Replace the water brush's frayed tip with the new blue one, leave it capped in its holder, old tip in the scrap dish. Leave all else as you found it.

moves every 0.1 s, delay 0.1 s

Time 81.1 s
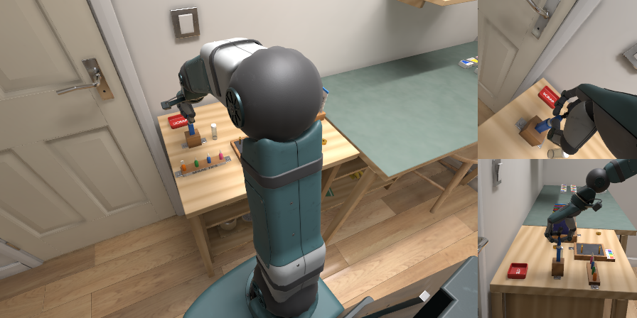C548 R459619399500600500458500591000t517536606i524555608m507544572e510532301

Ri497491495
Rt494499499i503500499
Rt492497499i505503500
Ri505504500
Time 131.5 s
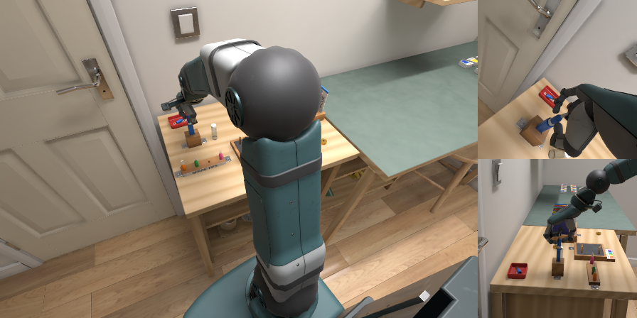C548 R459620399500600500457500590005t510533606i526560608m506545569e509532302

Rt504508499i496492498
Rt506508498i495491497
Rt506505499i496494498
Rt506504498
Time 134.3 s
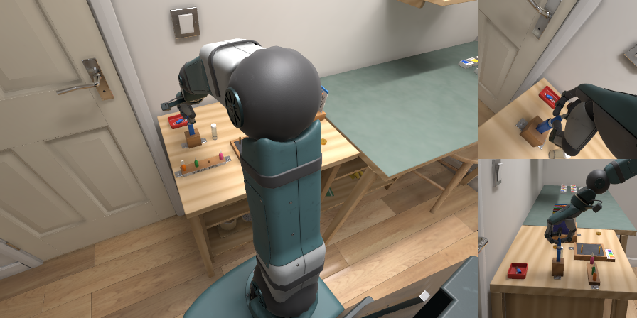C548 R459620399500600500457500590000t514535607i523556609m506545569e510532302

Rt505507496
hold
Rt502499500i499500500
Rt502498500i499503500
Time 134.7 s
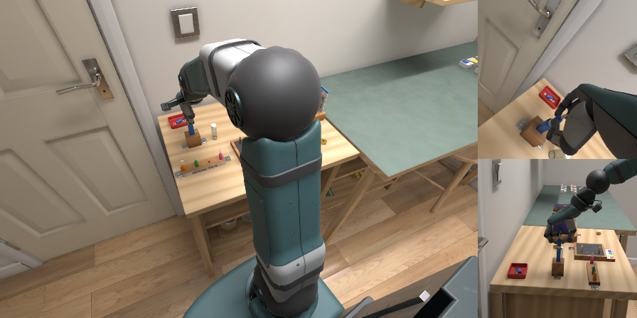C548 R459620399500600500457500590002t518535606i519558609m506545569e509532302

Rt501497500i499504500
Rt498498499i501504499
Rt494499500i505501500
Rt491501500i509498500
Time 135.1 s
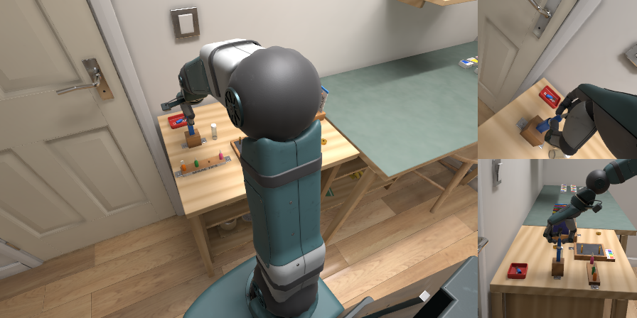C548 R459620399500600500457500590006t518532606i519562608m506545569e510532302

Rt490502500i509496500
Rt494503500i505495499
Rt500505499i499494498
Rt505508498i495492497
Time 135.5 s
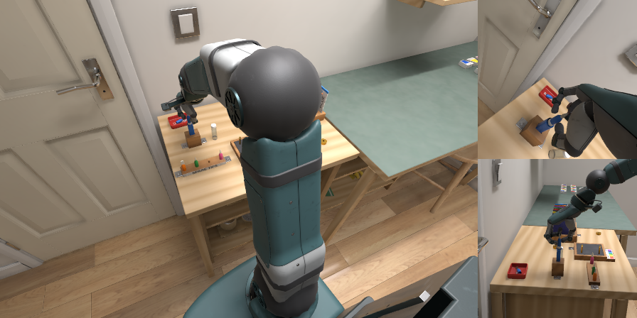C548 R459620399500600500457500590003t508534606i528558608m506545569e509532302

Rt506508498i495492497
Rt505505499i496495498
Rt505504498
Rt506504498
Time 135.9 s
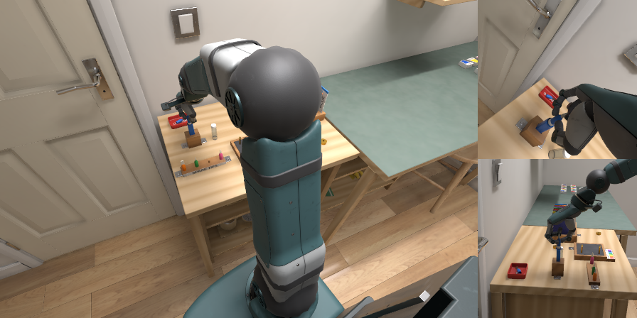C548 R459620399500600500457500590000t511537607i525555608m506545569e510532302

Ri497495497
Rt506505497i497495497
Rt506505497i497495497
Rt505505497i497494497
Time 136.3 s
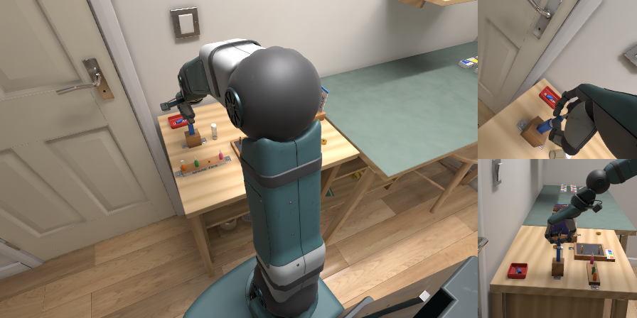C548 R459620399500600500457500590000t516536606i522556609m506545569e509532302

Rt504505497
hold
Rt500496501i499503500
Rt500494501i499506500
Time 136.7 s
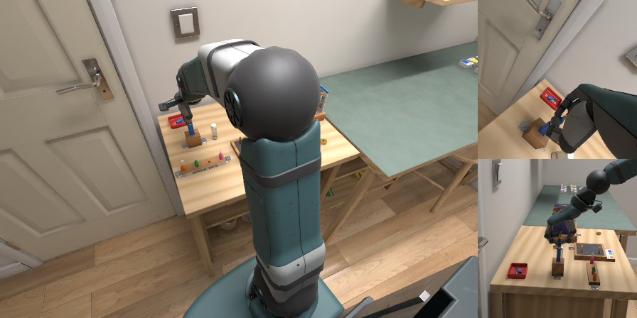C548 R458620399499600500458500591000t520538605i519556609m506545568e509532301

Rt498494501
Rt495497500i503503499
Rt491500500i508500499
Rt490501500i510497500
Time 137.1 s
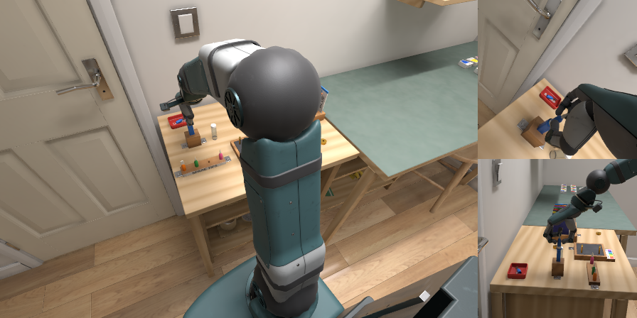C548 R458620399499600500458500591006t518532606i519561608m506545568e509532302

Rt492502500i506496500
Rt498504499i501494499
Rt503507499i497492498
Rt505509498i495491497
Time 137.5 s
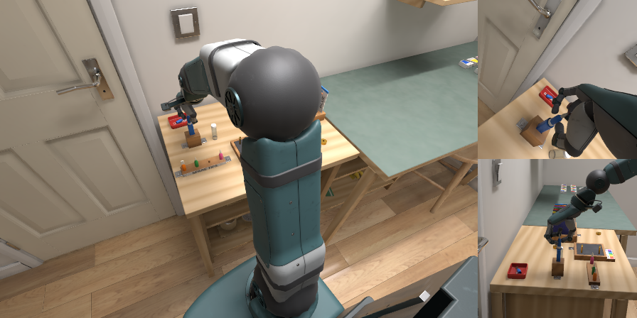C548 R459620399500600500457500590002t508534606i528557608m506545569e509532302

Rt506505499i496494498
hold
Rt506504498
Ri496495496
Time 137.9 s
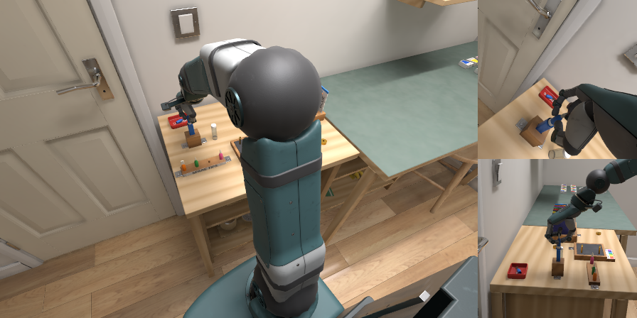C548 R459620399500600500457500590000t511537607i525554608m506545569e510532302

Rt506505497
Rt506505497i496495497
Rt506505497
Ri498494497
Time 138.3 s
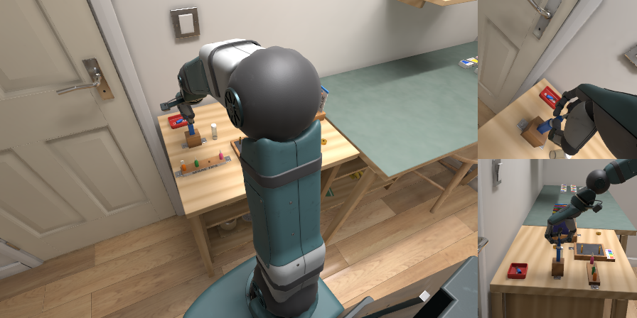C548 R458620399500600500457500591000t516536606i522556609m506545569e510532302

hold
Rt500497500i498502499
Rt500495500i498506499
Rt500494500
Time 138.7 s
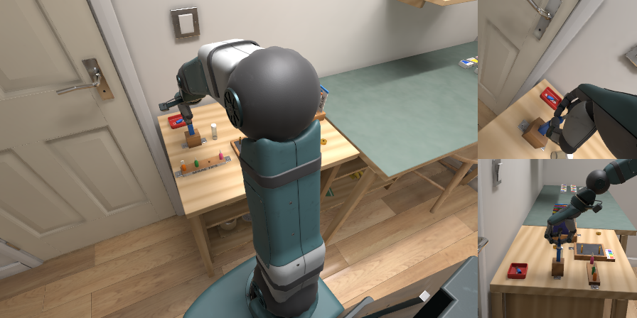C548 R458620399499600499458500591000t520536606i519557609m506545568e509532302

Rt497497500i501503500
Rt493499500i506500500
Rt490501501i509498500
Rt490502501i508497500
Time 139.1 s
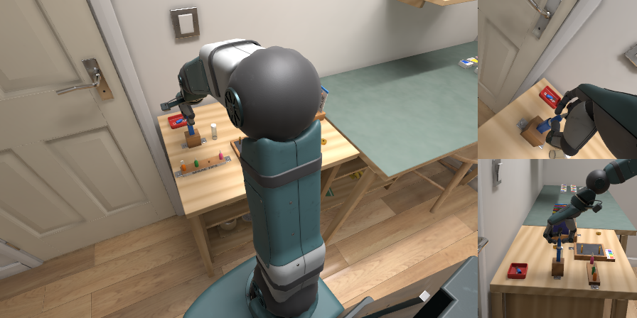C548 R459620399500600500457500590006t515532606i522561608m506545569e509532302

Rt495503500i503495499
Rt501506499i498493499
Rt505508498i495491498
Rt507506499i496493498
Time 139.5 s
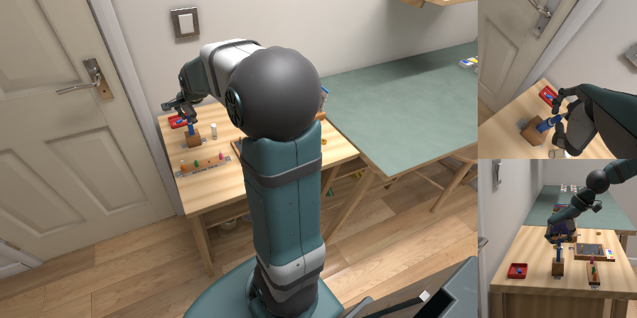C548 R459620399500600500457500590000t509537606i526555607m506545569e509532302

hold
Rt506505498i497495497
Ri496495496
Rt506505497
